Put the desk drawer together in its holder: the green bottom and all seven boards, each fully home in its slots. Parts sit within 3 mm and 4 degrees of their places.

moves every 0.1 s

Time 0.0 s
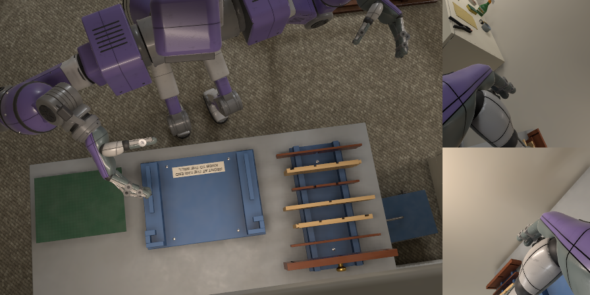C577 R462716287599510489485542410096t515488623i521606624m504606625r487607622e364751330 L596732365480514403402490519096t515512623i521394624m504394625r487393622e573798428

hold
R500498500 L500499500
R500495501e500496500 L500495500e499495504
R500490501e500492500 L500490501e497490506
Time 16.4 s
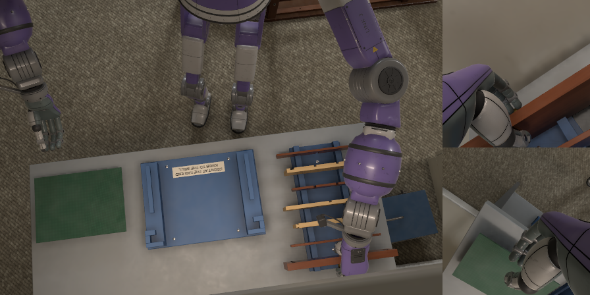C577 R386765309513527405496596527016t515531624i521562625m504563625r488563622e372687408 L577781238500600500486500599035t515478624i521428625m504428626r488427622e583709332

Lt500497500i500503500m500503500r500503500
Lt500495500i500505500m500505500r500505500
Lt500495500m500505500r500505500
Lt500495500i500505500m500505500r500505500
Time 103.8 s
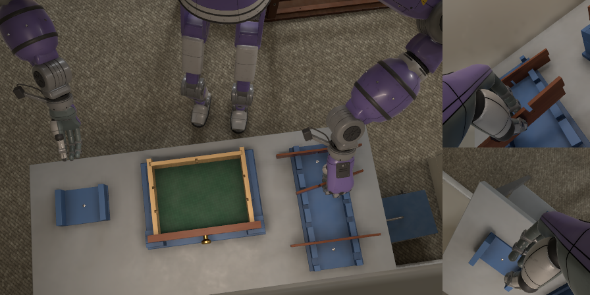C577 R397770304512520403488597519016t515531625i522562625m504562625r488563622e375701406 L570774287500600499486501599000t517461624i520445625m504447625r487450621e614691360

L500458500t500480492i500510496r500501500
L500468500t499481492i499512495
L500478500t498481492
L500489500t497481492i499509497
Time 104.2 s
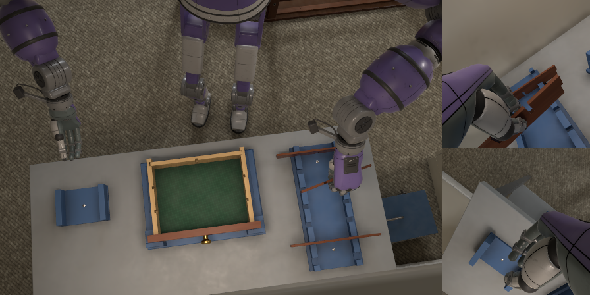C577 R397770304512520403488597519016t515531625i522562625m504562625r488563622e375701406 L570759287500600499486501599000t516461624i520444626m504447625r487450621e617686363

hold
hold
hold
L495500499499503500500
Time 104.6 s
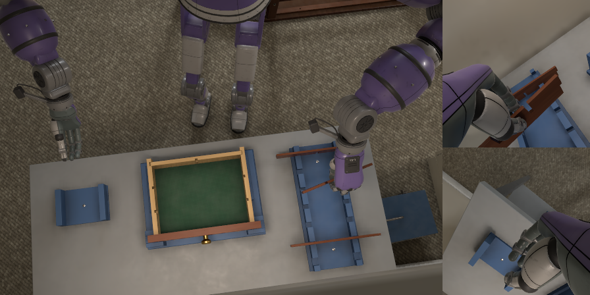C577 R397770304512520403488597519016t515531625i522562625m504562625r488563622e375701406 L570758287500600500486500599000t516460624i520443626m504447625r487450621e617686364

L490500499498507500500
L482501500497513500500
L474501500495519500500
L468501499493523500500e496502493
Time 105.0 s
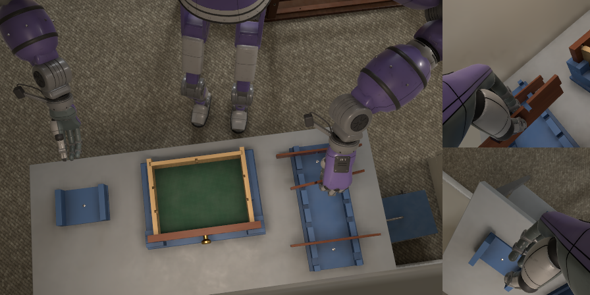C577 R397770304512520403488597519016t515531625i522562625m504562625r488563622e375701406 L564759287500600496501504600000t516460624i520443626m504447625r487450621e616687363

L464501499493524500500e496501491
L461499499493526500500
L458499499493527501500
L456499498494526502500
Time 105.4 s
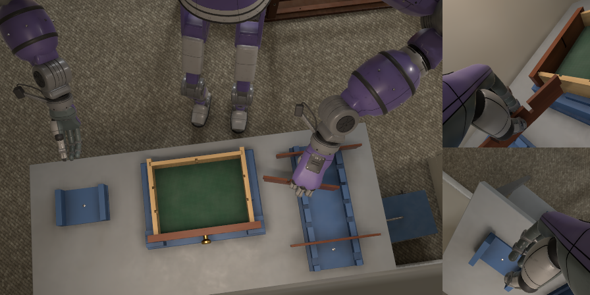C577 R397770304512520403488597519016t515531625i522562625m504562625r488563622e375701406 L545758285496599484543516589000t516460624i520443626m504447625r487450621e614688358

L455499498496526502500
L454498498496526501500
L452499497496527502500e479497469
L452502498497527502500e474490464
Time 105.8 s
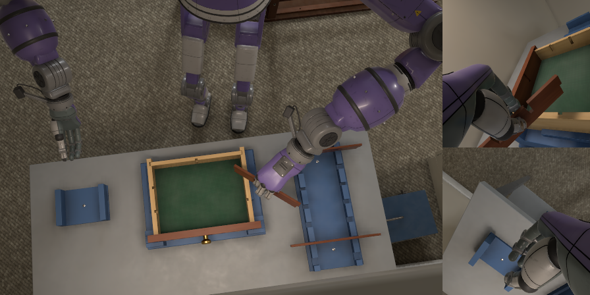C577 R397770304512521403488597519016t515531625i522562625m504562625r488563622e375701406 L524758284486597482574522563000t516460624i520443626m504447625r487450621e607689346

L454503498498526502500e467480460
L465503498498520501500e467473464
L477502495497513500500e479492480
L483503498499510500500e492519495
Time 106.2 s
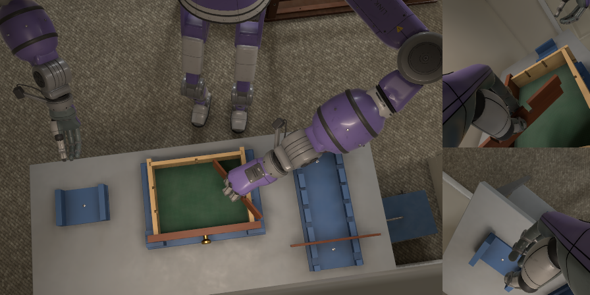C577 R397770304512521403488597519016t515531625i522562625m504562625r488563622e375701406 L508759283480597483589525537000t516460624i520443626m504447625r487450621e595683332

L484502500500511501500e495527499
L482502499499512501500e491525497
L472504498499517501500e480528492
L464506498499523501500e469531488
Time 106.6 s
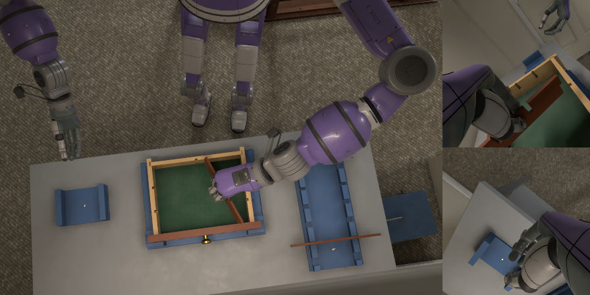C577 R397770304512520403488597519016t515531625i522562625m504562625r488563622e374701406 L499761282476596487595526518000t516460624i520443626m504447625r487450621e589694330

L467505498498523502500e466526487
L476504498498519502500
L485501499499513501500
L492501500499507501500
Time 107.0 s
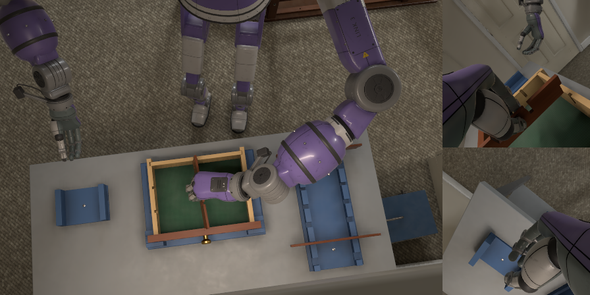C577 R397770304512521403488597519016t515531625i522562625m504562625r488563622e375701406 L487762282471595494595528490000t516460624i520443626m504447625r487450621e577703326

L498500500499503501500
L500500501500501500500
hold
hold
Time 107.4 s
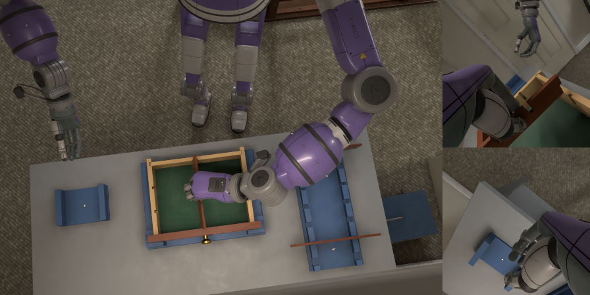C577 R397770304512520403488597519016t515531625i522562625m504562625r488563622e375701406 L486762282470595494595529487000t516460624i520443626m504447625r487450621e576704326

L501503500500501501500
L501506500500502503500
L501509500500502502500
L501511500
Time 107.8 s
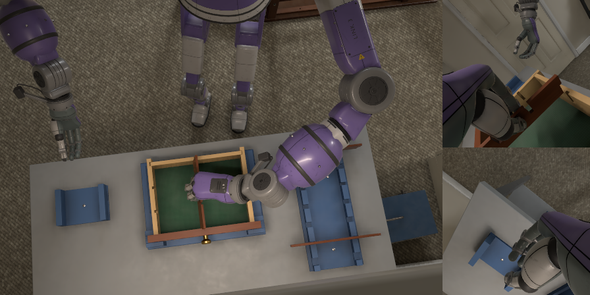C577 R397770304512520403488597519016t515531625i522562625m504562625r488563622e375701406 L487764282468595495594531486000t516460624i520443626m504447625r487450621e575706326

L500511500
L500509500
L500507499
L500504499
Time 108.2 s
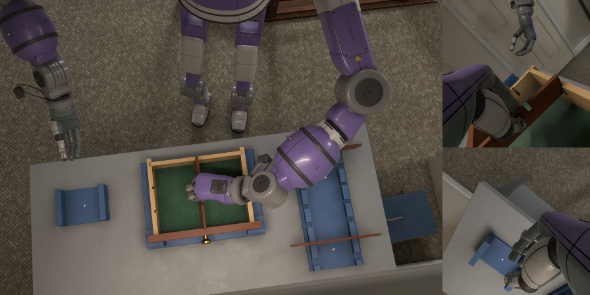C577 R397770304512520403488597519016t515531625i522562625m504562625r488563622e375701406 L487769282468595495594531485000t516460624i520443626m504447625r487450622e574709327

L500502500
L500502500
L501502500
hold
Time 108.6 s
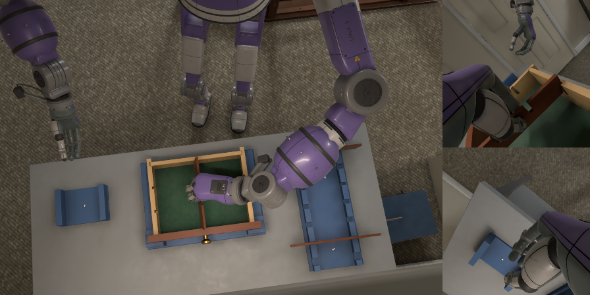C577 R397770304512520403488597519016t515531625i522562625m504562625r488563622e375701406 L487769282468594495594531485000t516460624i520443626m504447625r487450622e574709327

L502502500501500498500
L502502500501500496500
L500501500501500494500
L499501500501499491500
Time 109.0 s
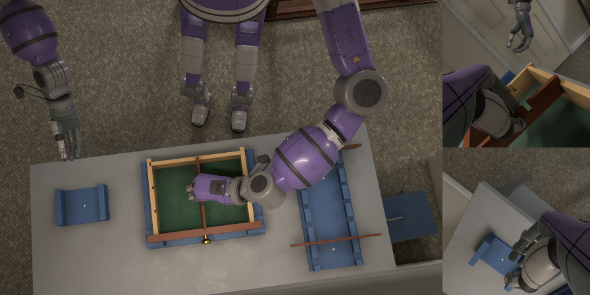C577 R397770304512520403488597519016t515531625i522562625m504562625r488563622e375701406 L487770282473596496595526485000t516460623i520443626m504446625r487450622e573707326

L498501500501499490500e490484490
L497501499502500490500
L497501498503500490500
L497503499503499491500
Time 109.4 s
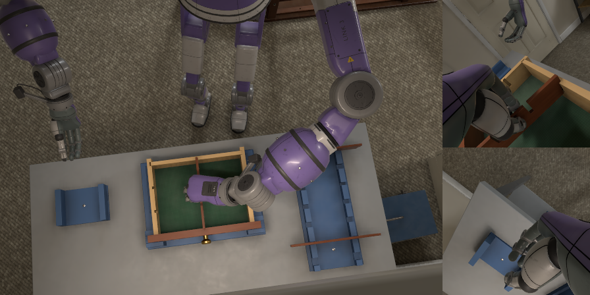C577 R397770304512520403488597519016t515531625i522562625m504562625r488563622e375701406 L487771282488599499598512487000t516460623i519443626m504446625r487450622e568702322

L498501499502499495500
L500500500501500498500
hold
hold
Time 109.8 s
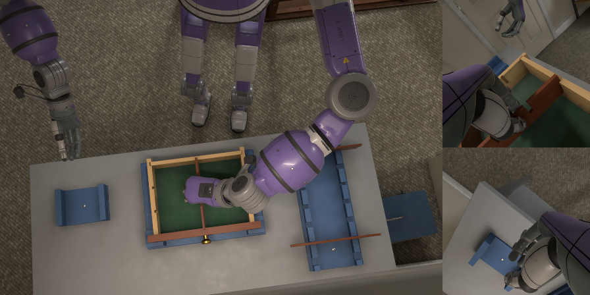C577 R397770304512520403488597519016t515531625i522562625m504562625r488563622e375701406 L487771282493600501599507487000t516460623i519443626m504446625r487450622e565700321

L500501500500500501500
L500503500500500502500
L500506500500500503500
L500507500501500503500
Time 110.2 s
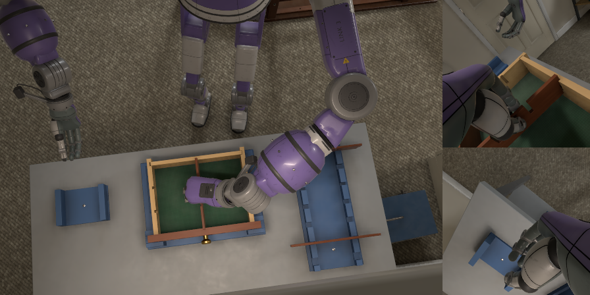C577 R397770304512520403488597519016t515531625i522562625m504562625r488563622e375701406 L487773282490600501599510487000t516460623i519443626m504446625r487450622e566702321

L501509500501500502500
L500509500
L500508500501500501500
L500508500
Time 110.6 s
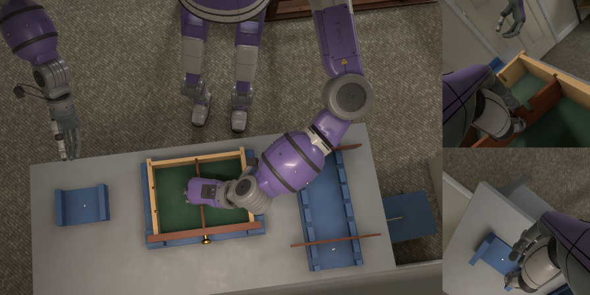C577 R397770304512520403488597519016t515531625i522562625m504562625r488563622e375701406 L487775282488599502598513488000t516459623i519443626m504446625r487450622e565705322

L500508500
L500508500
hold
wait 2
L500506500
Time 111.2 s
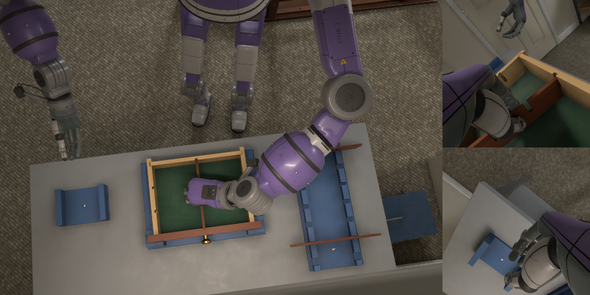C577 R397770304512520403488597519016t515531625i522562625m504562625r488563622e375701406 L487775282487599502598513487000t516459623i519443626m504446625r487450622e565705322

L500504500502500500500
L500501500504500500500
L500498499505500501500
L500495499505500501500
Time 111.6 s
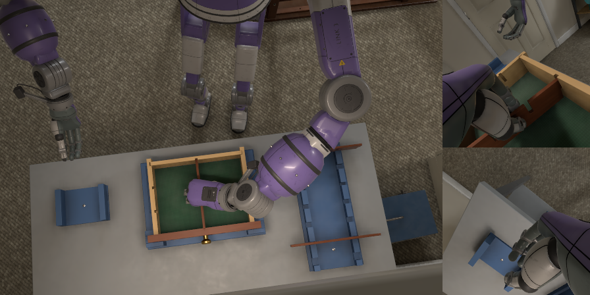C577 R397770304512521403488597519016t515531625i522562625m504562625r488563622e375701406 L487775282487599507598514488000t516459623i519442626m504446625r487450622e564706322

L500493499505500501500
L500494500504500501500
L500497500
L500499500501500500500
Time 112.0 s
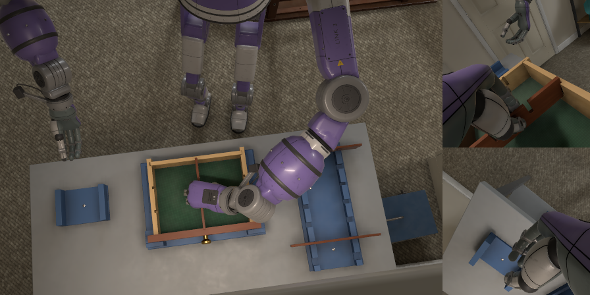C577 R397770304512520403488597519016t515531625i522562625m504562625r488563622e375701406 L487773282485598512598516489000t516459623i519442626m504446625r487450622e562706322

hold
hold
hold
L500502500500500499500
L500504500
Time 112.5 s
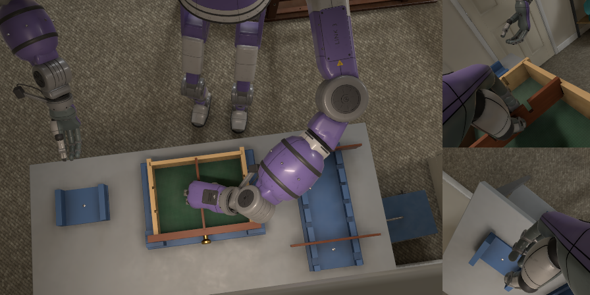C577 R397770304512520403488597519016t515531625i522562625m504562625r488563622e375701406 L487773282486598513598516489000t516459623i519442626m504446625r487450622e562706322

L500507500501500499500
L500509500501500498500
L500509500
L499508500
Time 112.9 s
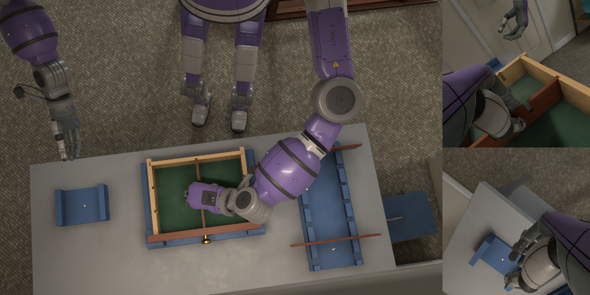C577 R397770304512520403488597519016t515531625i522562625m504562625r488563622e375701406 L487776282488598514598514489000t516459623i519442626m504446625r487450622e560707322

L500505499
L500503499
hold
hold
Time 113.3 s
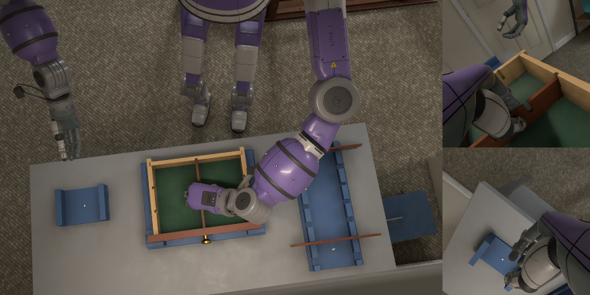C577 R397770304512520403488597519016t515531625i522562625m504562625r488563622e375701406 L487778281488598514598514489000t516459623i519443626m504446625r487450622e559708322

L500501500t501487495i500508497m500506497
L500500500t500496498i500503499m500502499r500501500
Lt500501500i500499500m500499500r500499500
Li500499500r500498500
Lt499501500i500498500m500498500r500497500
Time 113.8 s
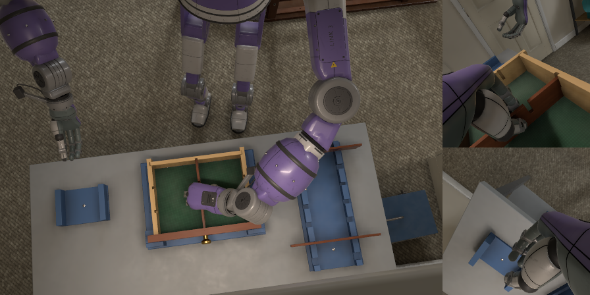C577 R397770304512520403488597519016t515531625i522562625m504562625r488563622e375701406 L487777281488598514598514489003t516461624i519441626m504445625r487449622e559708322

Lt499502500i500498500m500497500r500497500
L500498500t499506500i500494500m500493500r500493500e501496498
L501494500t499512500i500491499m500489500r500488500e504494497
L504486499499498501500t500509501i501494499r501490499e513491498
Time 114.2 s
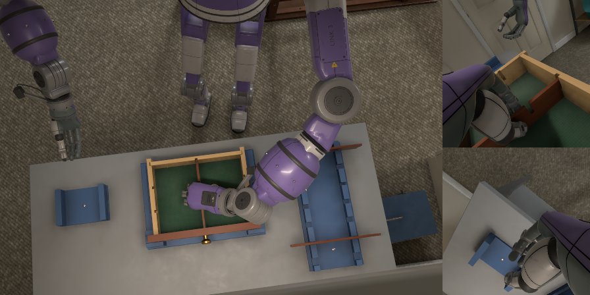C577 R397770304512520403488597519016t515531625i522562625m504562625r488563622e375701406 L487777281488598513598514489012t515465624i519437626m504440625r487443622e560706321

L508479498498495501500r500491500
L515475496494490502500t500502500i501500500
L524477495491486503500t500501500
L532483493489482505500
